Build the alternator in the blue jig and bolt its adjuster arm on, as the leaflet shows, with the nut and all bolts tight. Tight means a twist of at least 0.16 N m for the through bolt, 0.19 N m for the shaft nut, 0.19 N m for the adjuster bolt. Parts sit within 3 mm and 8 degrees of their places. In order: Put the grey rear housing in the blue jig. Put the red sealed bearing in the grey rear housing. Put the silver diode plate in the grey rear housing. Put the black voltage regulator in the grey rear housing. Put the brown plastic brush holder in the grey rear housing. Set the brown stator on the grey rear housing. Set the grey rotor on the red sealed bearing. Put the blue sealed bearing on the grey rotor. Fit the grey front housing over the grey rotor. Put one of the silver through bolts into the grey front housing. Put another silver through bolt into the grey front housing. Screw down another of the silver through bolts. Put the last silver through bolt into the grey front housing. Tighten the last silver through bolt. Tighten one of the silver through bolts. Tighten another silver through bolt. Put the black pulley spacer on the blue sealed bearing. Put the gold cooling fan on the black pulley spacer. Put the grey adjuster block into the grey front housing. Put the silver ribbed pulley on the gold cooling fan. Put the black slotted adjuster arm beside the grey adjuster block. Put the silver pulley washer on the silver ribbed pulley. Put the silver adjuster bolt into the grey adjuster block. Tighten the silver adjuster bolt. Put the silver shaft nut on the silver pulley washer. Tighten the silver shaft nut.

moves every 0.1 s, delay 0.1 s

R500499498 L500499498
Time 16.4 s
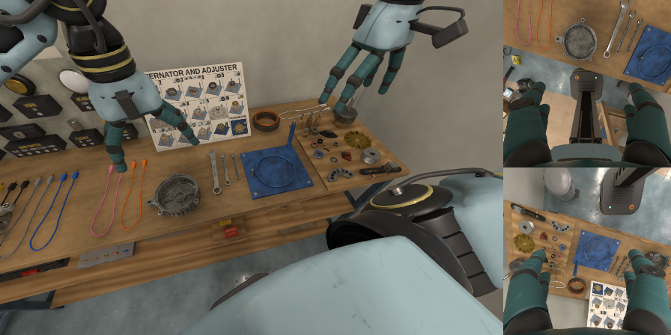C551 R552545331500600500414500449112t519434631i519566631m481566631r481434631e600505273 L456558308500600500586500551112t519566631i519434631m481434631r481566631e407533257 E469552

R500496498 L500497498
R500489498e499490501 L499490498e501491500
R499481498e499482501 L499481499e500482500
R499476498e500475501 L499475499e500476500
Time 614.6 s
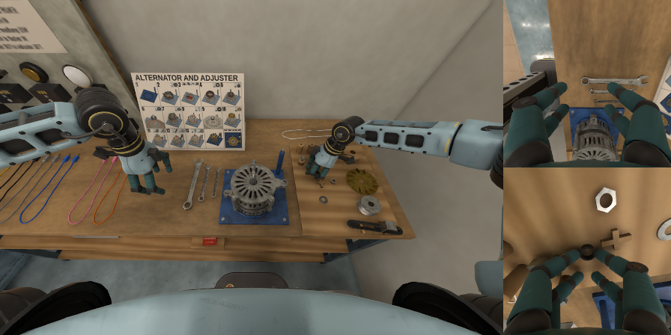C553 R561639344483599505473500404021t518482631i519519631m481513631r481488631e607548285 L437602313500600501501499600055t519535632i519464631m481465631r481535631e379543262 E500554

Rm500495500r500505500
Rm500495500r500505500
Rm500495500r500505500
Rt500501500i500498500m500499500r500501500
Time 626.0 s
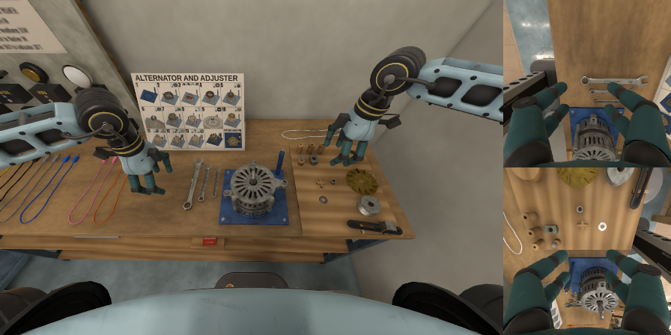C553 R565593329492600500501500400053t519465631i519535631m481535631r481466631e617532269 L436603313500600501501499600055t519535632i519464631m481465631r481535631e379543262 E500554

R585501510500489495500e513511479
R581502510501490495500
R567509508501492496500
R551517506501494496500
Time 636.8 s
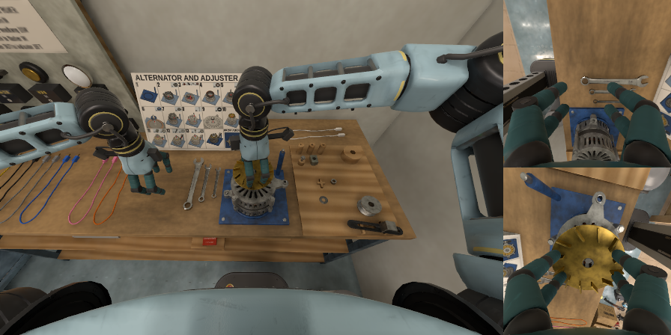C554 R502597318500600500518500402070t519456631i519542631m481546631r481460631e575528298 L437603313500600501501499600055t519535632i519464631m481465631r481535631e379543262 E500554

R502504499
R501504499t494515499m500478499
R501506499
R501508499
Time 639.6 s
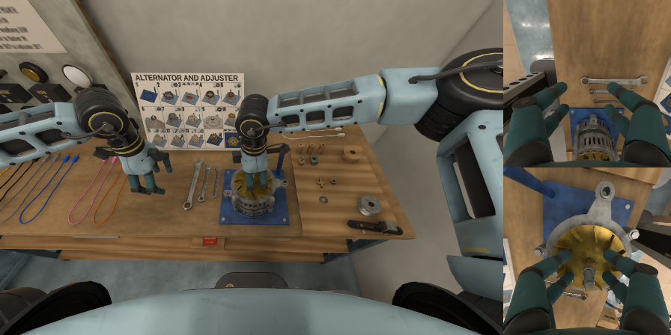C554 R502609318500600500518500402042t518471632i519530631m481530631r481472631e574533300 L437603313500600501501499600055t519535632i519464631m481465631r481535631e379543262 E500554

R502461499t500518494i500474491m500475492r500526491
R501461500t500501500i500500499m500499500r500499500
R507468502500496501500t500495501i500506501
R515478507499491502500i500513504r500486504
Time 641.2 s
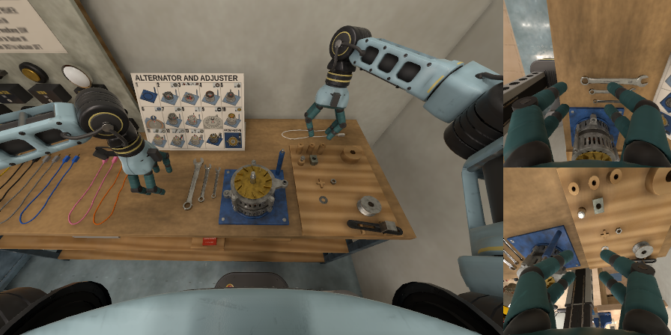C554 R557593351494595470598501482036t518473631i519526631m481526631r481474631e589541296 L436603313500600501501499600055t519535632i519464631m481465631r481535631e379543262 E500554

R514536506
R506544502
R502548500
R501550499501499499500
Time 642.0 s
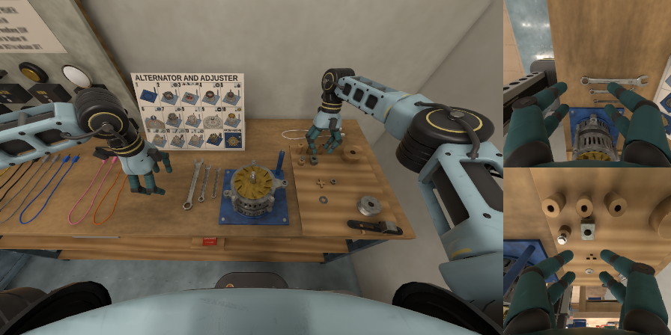C554 R564620355499594465600500499036t518473631i519526631m481526631r481474631e580554300 L437603313500600501501499600055t519535632i519464631m481465631r481535631e379543262 E500554

R500518498
R500509498
hold
hold
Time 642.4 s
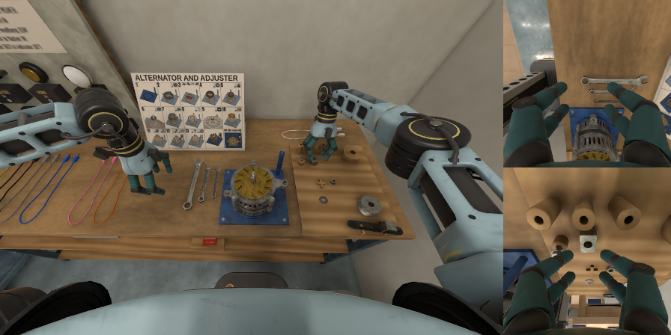C554 R564628355500594466600500499036t518473631i519526631m481526631r481474631e578558300 L437603313500600501501499600055t519535632i519464631m481465631r481535631e379543262 E500554

hold
R501502498i500499500r500501500
R502506498t500504499i500493498m500493498r500507498
R502510498t500502500i500499500m500498500r500502500
R502512498t500505499i500492498m500492498r500508498
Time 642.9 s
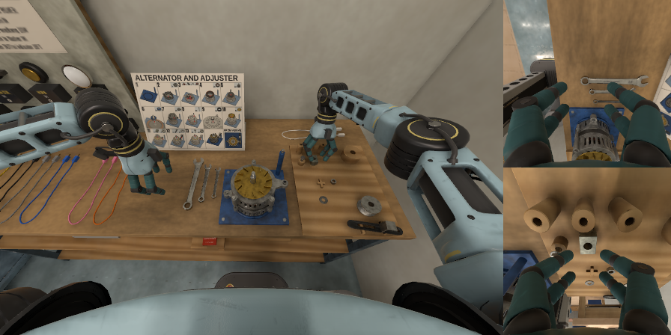C554 R564629355500594466600500499035t518474631i519525631m481526631r481475631e578559300 L437603313500600501501499600055t519535632i519464631m481465631r481535631e379543262 E500554

R501514498t500500501i500502501m500502501r500498501
R500514498m500502501
R500512498r500496501
R500509498
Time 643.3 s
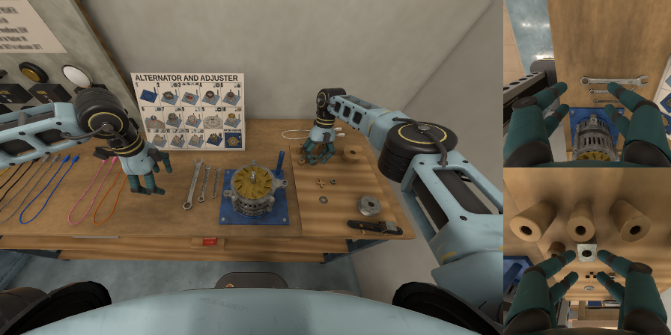C554 R565634355500594466600500499030t518476631i519522631m481523631r481478631e575562300 L437603313500600501501499600055t519535632i519464631m481465631r481535631e379543262 E500554

hold
hold
R501500498
hold
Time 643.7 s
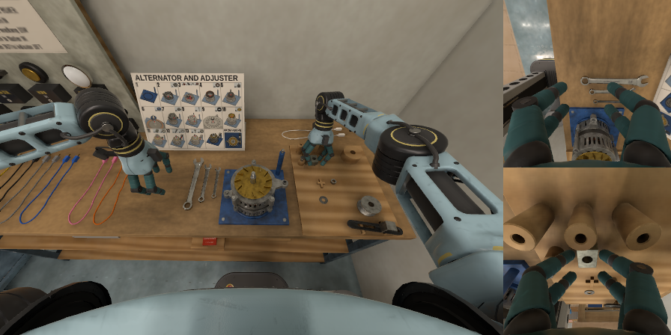C554 R564636355500594466600500499032t518476631i519524631m481524631r481476631e574563300 L437603313500600501501499600055t519535632i519464631m481465631r481535631e379543262 E500554

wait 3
R501499497
hold
hold
R500499497
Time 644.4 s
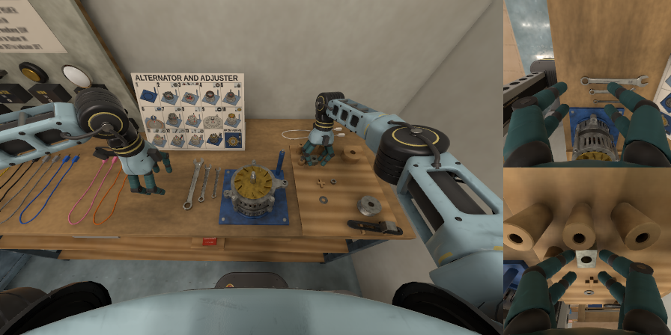C554 R565636355500594466600500499032t518476631i519524631m481524631r481476631e574563300 L437603313500600501501499600055t519535632i519464631m481465631r481535631e379543262 E500554

hold
hold
hold
Rt500505500i500494500m500495500r500506500
hold
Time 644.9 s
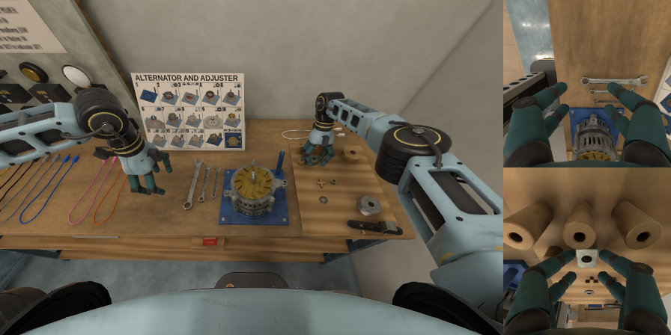C554 R565636355500594466600500499032t518476631i519524631m481524631r481476631e575563300 L437603313500600501501499600055t519535632i519464631m481465631r481535631e379543262 E500554

Rt500505500m500495500
Ri500494500m500495500r500506500
Rt500500499i500499500m500495500r500505500
Rm500495500r500506500
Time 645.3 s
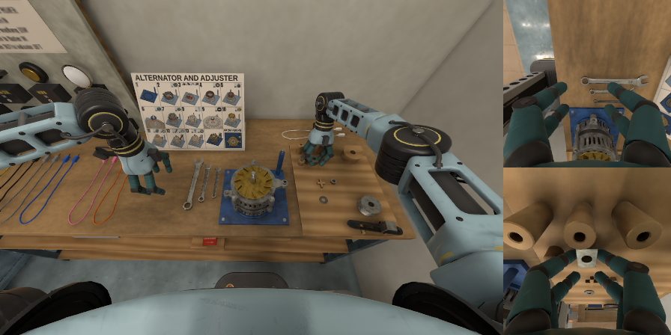C554 R565636355500594466600500499024t518480632i519520632m481518631r481482631e575563300 L437603313500600501501499600055t519535632i519464631m481465631r481535631e379543262 E500554

Rm500495500r500506500
Rm500495500r500506500
Rt500499500m500495500r500506500
Rm500495500r500506500
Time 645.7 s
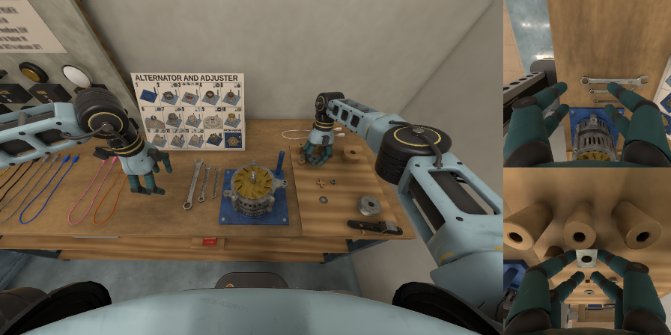C554 R565636355500594466600500499025t518479631i519520632m481513631r481489631e575563300 L437603313500600501501499600055t519535632i519464631m481465631r481535631e379543262 E500554

Rm500495500r500506500
Rm500495500
Rm500495500
Rt500506498i500488496m500491495r500509495
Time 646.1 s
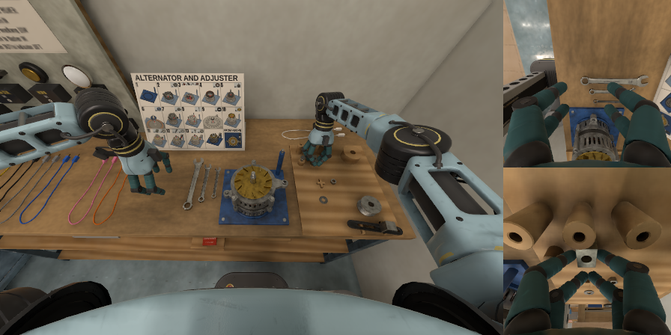C554 R565636355500594466600500499026t518478631i519520632m481508632r481494632e575563300 L437603313500600501501499600055t519535632i519464631m481465631r481535631e379543262 E500554

Rt500512496i500479491m500483490r500518489
Rt500517494i500473487m500476485r500525484
Ri500475488m500477486
hold
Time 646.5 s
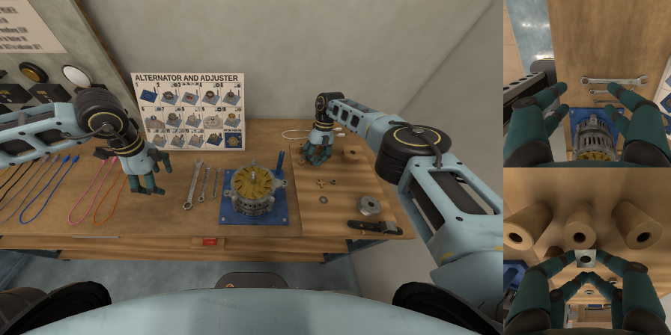C554 R565636355500594466600500499021t518480630i519517631m481506630r481496630e575563300 L437603313500600501501499600055t519535632i519464631m481465631r481535631e379543262 E500554

hold
R501498498
R501497498
R500495498
R500492498
R500487498
R501482498
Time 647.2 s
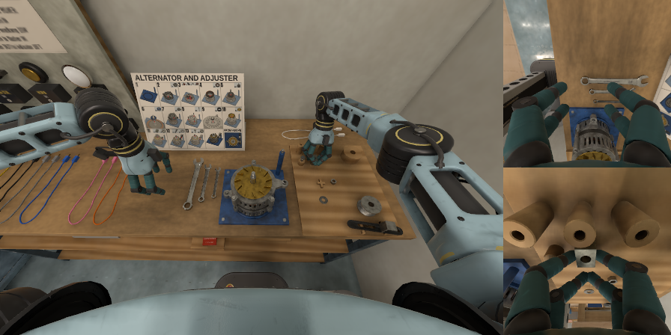C554 R565635355500594466600500499021t518480630i519517631m481506630r481496630e576562300 L437603313500600501501499600055t519535632i519464631m481465631r481535631e379543262 E500554

R501476498
R501472498
R501474498
R500480497
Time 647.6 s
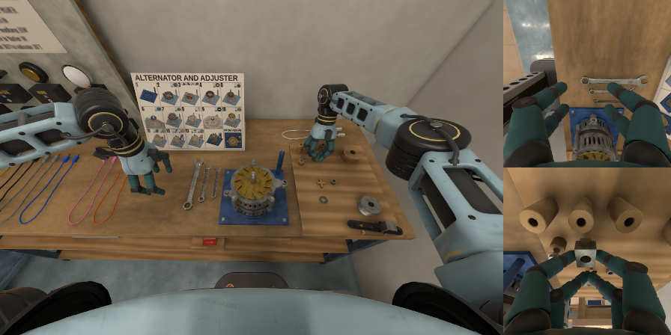C554 R565628355500594466600500499021t518480630i519517631m481506630r481496630e579558300 L437603313500600501501499600055t519535632i519464631m481465631r481535631e379543262 E500554

hold
R500494498
hold
hold
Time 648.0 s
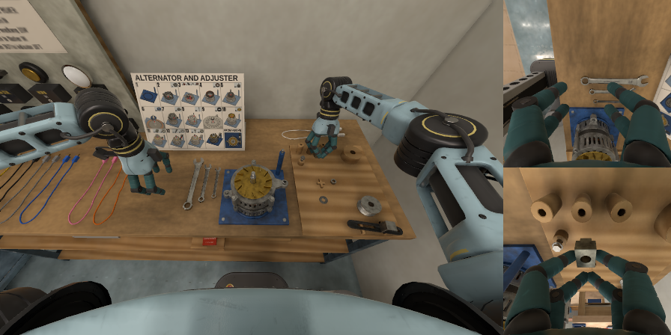C554 R565624355500594466600500499021t518480630i519517631m481506630r481496630e581556300 L437603313500600501501499600055t519535632i519464631m481465631r481535631e379543262 E500554

hold
R501493498
R501485498
R501471498
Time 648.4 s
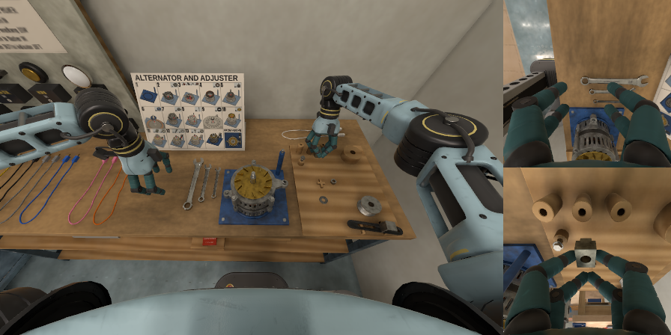C554 R565623355500594466600500499021t518480630i519517631m481506630r481496630e581556300 L437603313500600501501499600055t519535632i519464631m481465631r481535631e379543262 E500554

R500458498
R498449496
R496448493e507473496
R489458484
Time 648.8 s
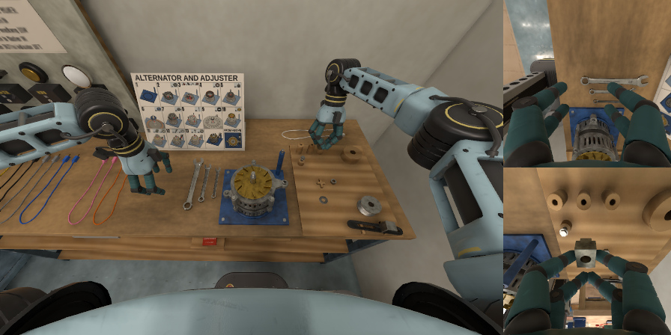C554 R564609354500594466600500499021t518480630i519517631m481506630r481496630e584550299 L437603313500600500501500600055t519535632i519464631m481465631r481535631e379543262 E500554

R481470476
R471483465
R463492457
R459497452
